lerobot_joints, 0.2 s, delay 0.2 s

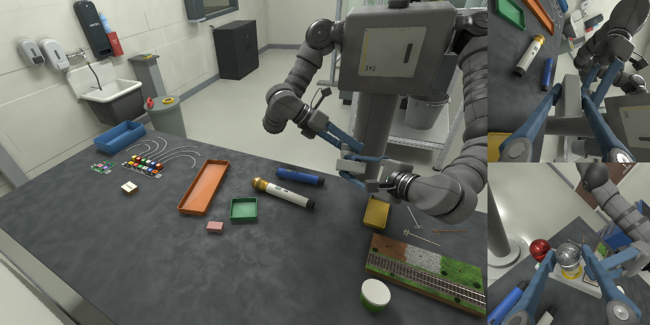R joints 32 23 -15 111 134 -127 -42, 447 -65 202, -14 80 -59, 66 52 55, 55. L joints 58 7 -44 51 -113 129 -73, 520 -60 185, -60 -75 -29, -54 11 83, 30. Camera 1146 -48 661, -70 -39 -60, -41 91 -11
{"right_j1.pos": 31.6, "right_j2.pos": 22.7, "right_j3.pos": -14.9, "right_j4.pos": 111.3, "right_j5.pos": 134.2, "right_j6.pos": -127.0, "right_j7.pos": -42.3, "right_grip.pos": 45, "left_j1.pos": 58.5, "left_j2.pos": 6.6, "left_j3.pos": -43.7, "left_j4.pos": 50.5, "left_j5.pos": -112.5, "left_j6.pos": 128.8, "left_j7.pos": -72.8, "left_grip.pos": 24}

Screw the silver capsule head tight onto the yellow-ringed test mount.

{"right_j1.pos": 34.8, "right_j2.pos": 30.2, "right_j3.pos": -15.5, "right_j4.pos": 118.4, "right_j5.pos": 127.7, "right_j6.pos": -130.9, "right_j7.pos": -36.5, "right_grip.pos": 45, "left_j1.pos": 55.6, "left_j2.pos": 1.9, "left_j3.pos": -36.3, "left_j4.pos": 52.5, "left_j5.pos": -118.0, "left_j6.pos": 121.4, "left_j7.pos": -49.5, "left_grip.pos": 16}
